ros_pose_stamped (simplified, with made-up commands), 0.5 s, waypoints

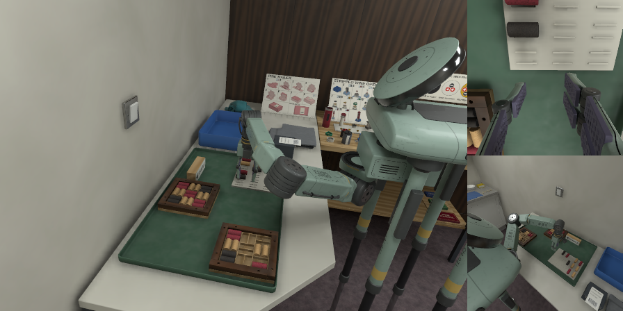R 623 -104 82, -1 0 -100, -100 0 1, 50. Base. Camera 515 989 741, 13 -88 -46, -98 -18 6
pose: {position: {x: 0.6225, y: -0.1037, z: 0.0819}, orientation: {x: 0.706, y: -0.708, z: -0.005, w: 0.002}}
gripper: {position: 0.0504}
base: {forward: 0.0000, left: 0.0000, turn_left: 0.000}

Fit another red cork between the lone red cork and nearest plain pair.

pose: {position: {x: 0.6531, y: -0.2211, z: 0.0763}, orientation: {x: 0.706, y: -0.709, z: -0.001, w: 0.001}}
base: {forward: 0.0001, left: 0.0001, turn_left: 0.000}
